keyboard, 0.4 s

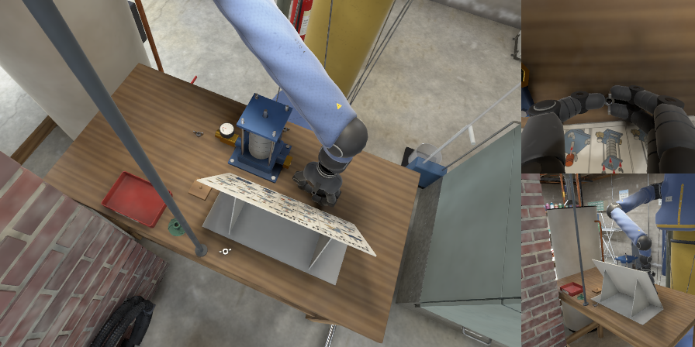R 219 898 345, 0 100 0, 85 0 -52, 6, tips 0 -16 157, 15 12 159, -15 13 159. Base. Camera 900, 5 91 42, 100 -6 0

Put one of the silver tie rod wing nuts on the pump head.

> a6 r37 w3 q3 x6
